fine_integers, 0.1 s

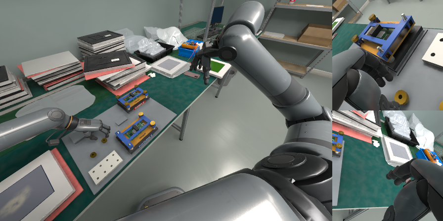R 504 -291 335, 0 0 -100, 100 0 0, 96, tips 17 -13 122, 29 106 123, 6 107 125, -18 107 121. L 495 227 65, 1 0 -100, -12 99 0, 38, tips 16 -20 124, 26 -74 125, 6 -74 125, -13 -40 66. Base. Camera 125 -22 597, 63 -19 -75, -29 -96 0
50428,-29098,33473,22217,22209,1,9600,1684,-1271,12193,2906,10596,12349,560,10700,12461,-1797,10679,12108,49510,22658,6525,-1863,31272,15,3785,1626,-1977,12377,2599,-7389,12452,560,-7434,12471,-1311,-4027,6641,0,0,0

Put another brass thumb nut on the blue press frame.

50440,-29159,33397,22222,22221,0,9600,1682,-1266,12195,2905,10594,12350,560,10697,12462,-1797,10676,12109,49475,22771,5112,-1993,31275,-25,3785,1634,-1960,12378,2608,-7382,12455,560,-7503,12464,-1337,-4090,6576,4,0,-5
